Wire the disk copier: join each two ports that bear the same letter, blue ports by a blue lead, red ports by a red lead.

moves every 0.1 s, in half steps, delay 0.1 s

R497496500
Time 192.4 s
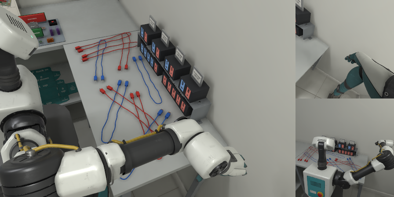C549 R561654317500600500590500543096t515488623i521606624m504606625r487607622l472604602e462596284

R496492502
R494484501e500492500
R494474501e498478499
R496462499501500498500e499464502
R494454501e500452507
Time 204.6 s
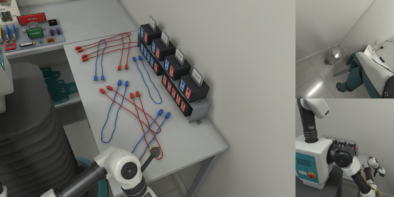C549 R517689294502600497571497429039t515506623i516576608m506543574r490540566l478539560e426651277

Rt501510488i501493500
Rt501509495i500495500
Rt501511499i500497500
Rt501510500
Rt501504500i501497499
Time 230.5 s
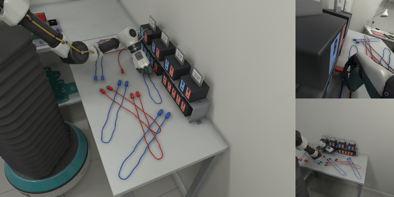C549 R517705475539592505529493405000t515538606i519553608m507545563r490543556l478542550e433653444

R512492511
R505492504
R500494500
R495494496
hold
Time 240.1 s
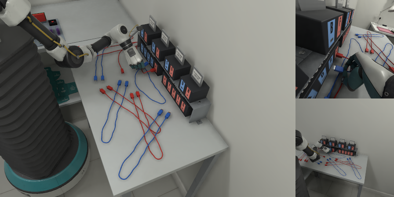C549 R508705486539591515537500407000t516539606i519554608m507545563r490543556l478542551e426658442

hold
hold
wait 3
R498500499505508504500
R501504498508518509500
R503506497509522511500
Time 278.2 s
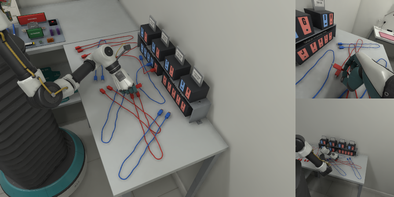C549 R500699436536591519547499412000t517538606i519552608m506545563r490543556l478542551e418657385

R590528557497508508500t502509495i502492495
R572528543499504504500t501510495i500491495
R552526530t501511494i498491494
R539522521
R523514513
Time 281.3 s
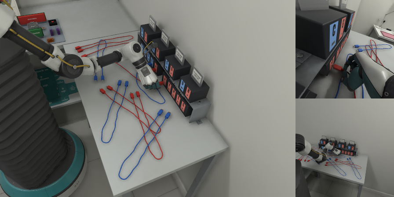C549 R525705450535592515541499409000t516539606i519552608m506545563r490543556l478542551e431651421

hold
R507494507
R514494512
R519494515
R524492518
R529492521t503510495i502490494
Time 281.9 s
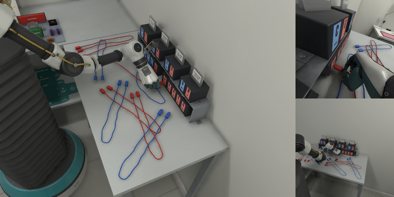C549 R526705450535593515540499409000t516539606i519552608m506545563r490543556l478542551e432650423

R531492523
R526492519
R518490519
R508490513
R499492504
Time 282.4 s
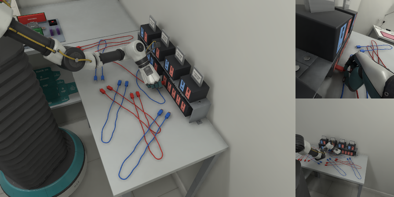C549 R528706451535593514540499408000t512540604i519553608m506545563r490543556l478542551e434648427

R496494499
R494494498
hold
R496494502
hold
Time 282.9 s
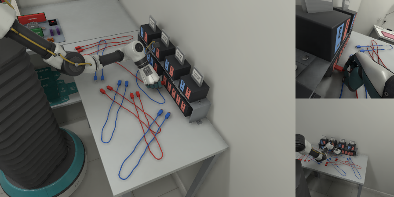C549 R528705450535592515541499409000t513540605i519552608m506545563r490543556l478542551e432650423

hold
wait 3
Rt505505498i501495496m500500503r500499502l500499501
Rt504496501i499504498m500499506r500497504l501499503
Rt504491502i498511500m500499510r500498506l501497506
Rt504490503i498511500m500499508l501498507
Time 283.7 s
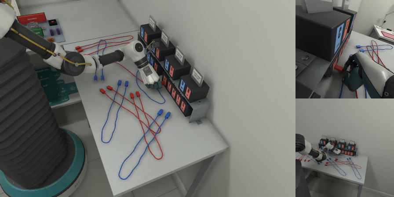C549 R527705451535592515541499409000t514539605i519554608m506544566r490542558l478541552e432650423

Rt502493501r500500503
Ri500502500m500500502r500500502
Rt500500499r500500502
R497492498r500500502l500500501
R491476496r500500502
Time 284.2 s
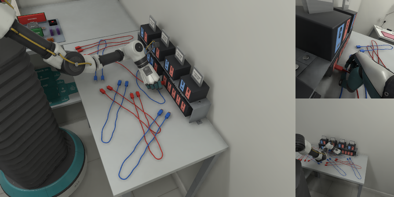C549 R527705451535592515541499409009t518530607i518564608m506543574r490541564l479539559e432650423

R480458494
R457442500500498500500
R439440517500494500500
R430456555500488500500
R432478592501482498500
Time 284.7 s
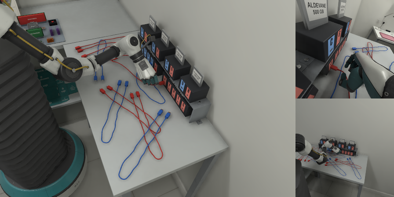C549 R520696451535592516542499409009t518530607i518564608m506543574r490541566l478539560e430653416

R433490616501478498500
R435492620501478498500
R435492620500480500500
R437492614501480498500
R434492615503478499500
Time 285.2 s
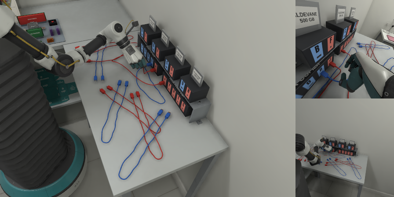C549 R504692478533592522557499418009t518530607i518564608m506543574r490541566l478539560e418657431

R435492613503478499500
R439494608503480499500
R446498596501484498500
R463514564501488498500
R481526528
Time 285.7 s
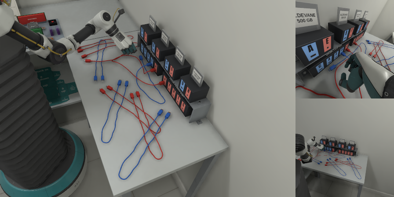C549 R489692506529592528570500429009t518530607i518564608m506543574r490541566l478539560e407654448

R493524503
hold
R498498499
hold
hold
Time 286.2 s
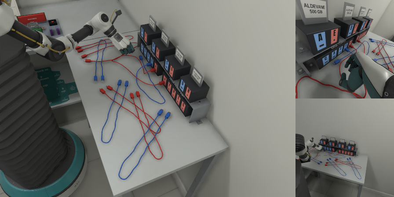C549 R487696509529591529572500430008t518530607i518564608m506543574r490541566l478539560e405653450

hold
hold
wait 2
Rt503502501i499503501m500500501
Rt524514502i498519509m499500514r500499507l501500501
Rt542531495i498549507m497529546r499507532l500500514
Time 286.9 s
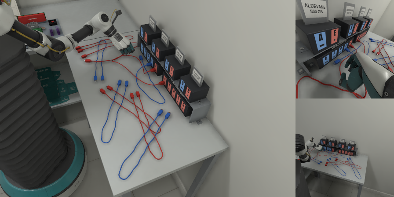C549 R487696510529591529572500430008t520531607i517566609m506543575r490541566l478539560e405653450

Rt543547482i506567492m497582544r494547553l492523540
Rt522554470i509553485m499602514r493592533l481563537
Rt499545470i508527486m501576486r494591502l479577512
Rt489527481i505509492m501532482l487558488
Rt494510492i503502498m500506495l497520490
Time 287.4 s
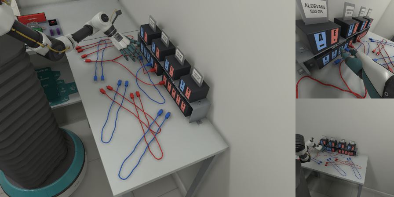C549 R487696510529591529572500430030t565596578i524638603m504645610r483631610l459606599e405653450

Rt496498505i503494505m500477514r501493504l501505496
Rt493489513i503482514m501420512r503446517l503483510
Rt483483517i502477517m501397472r506405491l512440507
Rt477482514i502483511m501424444r506414451l518422475
Rt482488507i501491505m500471450r503454443l513444453
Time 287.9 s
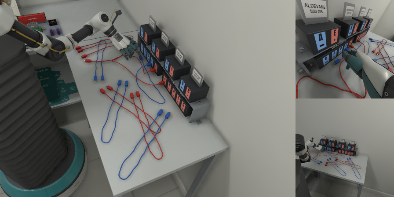C549 R487696510529591529572500430000t548588590i529620616m505550604r488560611l467575604e405653450

Rt490496501i500492504l508481458
Rt497498499m500500493l503500482
Rt499497501m500501495r500501494l501501495
R506502502t499497501m500501496r500502496
R522514510
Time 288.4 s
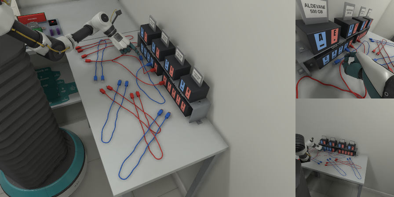C549 R487696510529591529572500430000t533579594i529610621m505540566r490537561l478537555e405653450

R535524516r500501499
R542532520500498500500
R533534515
R518534509
R498526499502500501500
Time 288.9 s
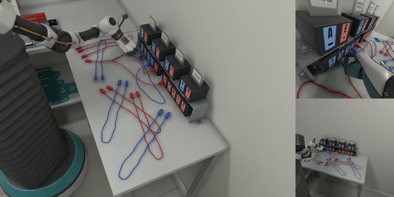C549 R496704514528591529572500431000t533579594i529610622m505540564r490538559l478538555e412647456

R484516492
R472506484
R464502481
R463496483
R463496483
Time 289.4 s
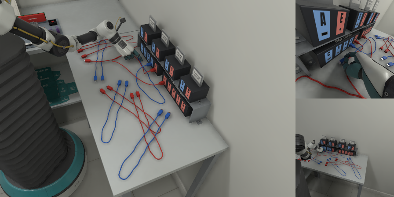C549 R491708511528591530572501431000t533579594i529610622m505540564r490538559l478538555e410649453

R463494483
R466490482
R473474487
R486448493
R489436495
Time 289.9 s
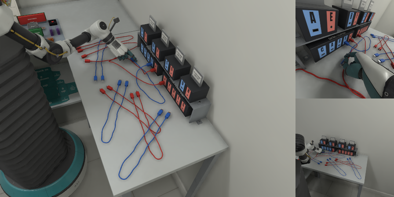C549 R484705507528591530572501431000t533579594i529610622m505540564r490538559l478538555e403656447

R483440493
R479462491
R487480494
hold
hold
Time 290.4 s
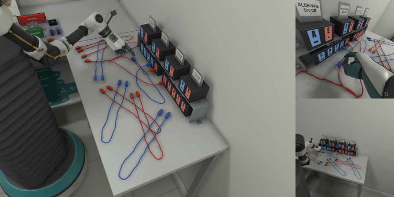C549 R481695506528591530572501431000t533579594i529610622m505540564r490538559l478538555e400657446

hold
hold
hold
R497494501
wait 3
Rt500499500
Rt500493508i498499500
Rt497472523i493498501m501501503r500500501
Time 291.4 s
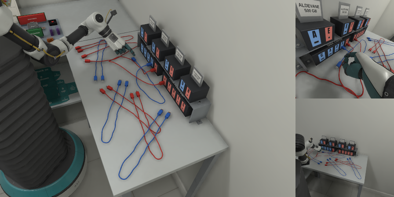C549 R481695506528591530572501431000t533578595i529610622m505540564r490538559l478538555e400657446

Rt490438532i489497502m501502506r500501503l501500501
Rt487426522i490497502m501501507l501501503
Rt485437505i493497501m500501505r500502505
Rt490464496m500502504r500501504l501500502
Rm500502503r500501503l500500502
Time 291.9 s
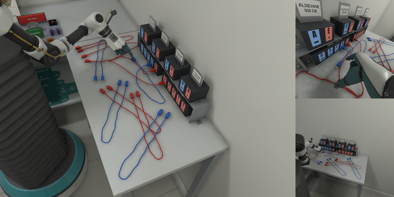C549 R481695506528591530572501431062t518497626i516606624m506542572r490539563l479538557e400657446

hold
Rr500501501
Rl501501501
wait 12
R504498498498490499500t500506501i500494501
R511498495497478501500t500516501i500482499
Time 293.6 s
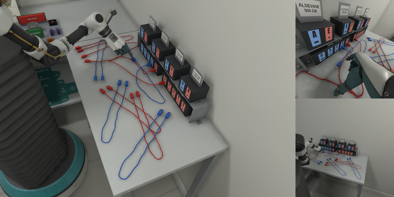C549 R481695506528591530573501431071t515488623i515606624m506543574r490541566l479539560e400657446

R517500489496462502500t500515499i500483497
R523500487496450502500t500512494i500485489
R527502484494444501500t500511487i501488484
R529500485494442498500t501511485i501489488
R530500486494440498500t501512488i501490494
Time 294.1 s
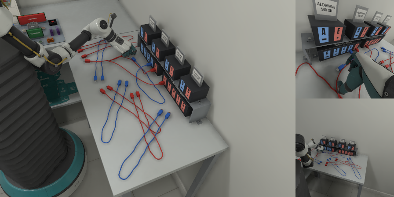C549 R486696504514593534593499463035t515511615i516578611m506543574r490541566l479539560e404660436

R530500486494438498500t501513494i501491499
R529502488494438498500i501494500
R528502487494438498500t501509499i501495499
R528500487494440498500t500497499i500498499
R528500487495440497500t500499499i501496498m500500498r500500498l500500498
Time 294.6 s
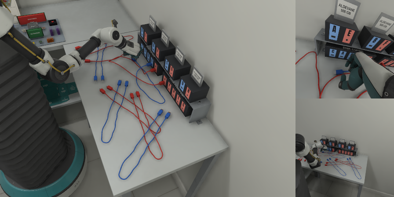C549 R494697501497595532599498515014t517527606i517567608m506543574r490541566l479539560e415660423

R527502489495440497500t501500500i500498500m500501500r500499500l500500501
R524502489496446495500i500499501m500500501l500500501
R517510492498462496500t501504500m500500501r500500501l500500501
R508518496498476499500t500503499i501497499r500501500l500500499
R501516498t500502500i500499500l501500500
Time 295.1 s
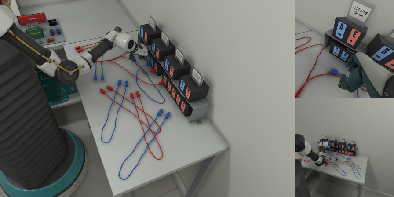C549 R499700498488596525583496555012t518527606i517566608m506543574r490540566l479539560e427655416

Rt500503499i501496498m500500499r500500499l500500499
Rt500500501i500501501m500501500r500500501l501500500
Rm500500501
Ri499502501m500500501r500500501
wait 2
R497496501
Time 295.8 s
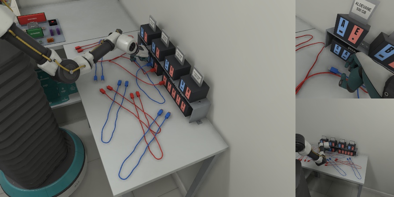C549 R500701498487596524582497558011t518529607i517565608m506544575r490540566l479539559e428654416

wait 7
R486502515
R475508531501498498500
R470518538
R476524532
R483528518
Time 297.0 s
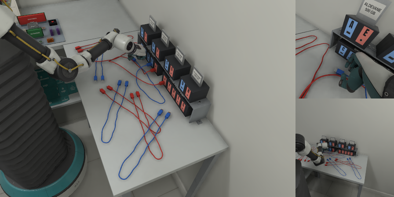C549 R496704503487596525581496558011t518529607i517565608m506544575r490540566l479539559e425656421

R491528506t500505500i501495500
R498516499
R498506499i501495500
Rt499498500i500495500
Rt500499499i500498499
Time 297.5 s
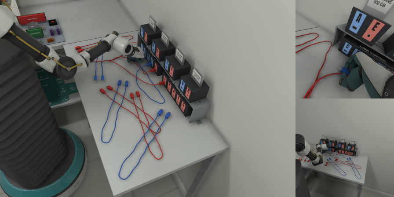C549 R494709505487596525581496558005t518532607i518561608m506544575r490540566l479539559e423656424

Rt500502499i501496498m500500498r500500498l500500499
Rt500506498i501495497m500500497r500500497l500500497
Ri501494497m500500497r500500497
Rt500506498m500500497r500500497l501500497
Ri501493497m500500497r500500497
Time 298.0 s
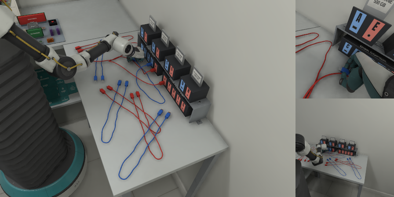C549 R494709505487596525581496558004t518532606i518559608m506544572r490540563l479539557e423656424

R498490499m500500497r500500497l501501498
R498472499t500506498m500500497r500500497l500500498
R497458498500496500500
R490448493500490500500m500500497r500501497l500500498
R479458481500480500500
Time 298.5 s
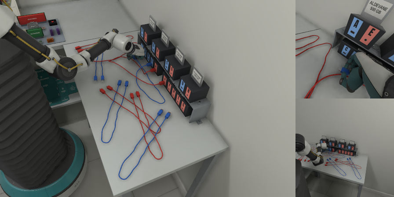C549 R494704505486596524580496560004t518532607i518559608m506544567r490540559l479539554e423656422

R469474467500466500500m500500497l500501498
R460488459500456500500r499501498
R458492458500452500500
R456494457500452500500m500501499r499501499l500501499
R455494456499452502500
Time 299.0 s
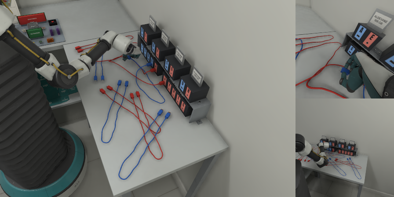C549 R486700496480596519557496582004t518532607i518559608m506544564r490541556l479540551e427655409

R450494455499452502500
R449494457502452501500m500501499r500502499l500501500
R446496458502452501500
R445496457499452502500
R448500459499454502500
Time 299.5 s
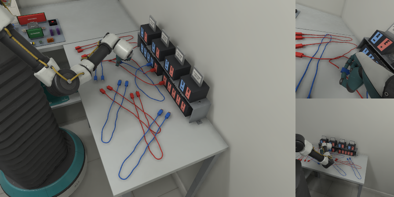C549 R474699485474596509520496598005t518532607i518559608m506545562r490543556l478542551e432650395

R453508462499458502500
R464520474500470500500
R480532487500484500500
R491538496
R497536501
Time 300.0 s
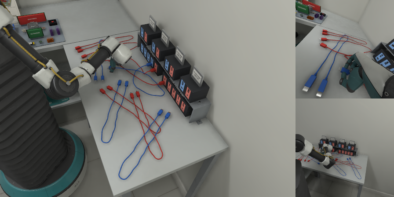C549 R465704478473596502493496600005t518532607i518559608m506545562r490543556l478542551e433649391

R499526502
R499512502500500500500
hold
R498498499
hold
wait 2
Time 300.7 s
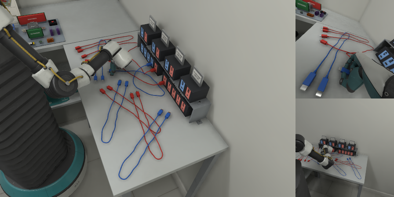C549 R465709478472596502493496600005t518533606i518559608m506545562r490543556l478542551e431651393

Rt500503498i501496498
Rt499500500i500499500
Rt500498500i500502500
Rt500495501i499504500
Rt500495501i499504500
Rt500497500i499504500m500500501
Rt500500499m500499505r500499502l500500503
Rm500498507r500498506l501498505
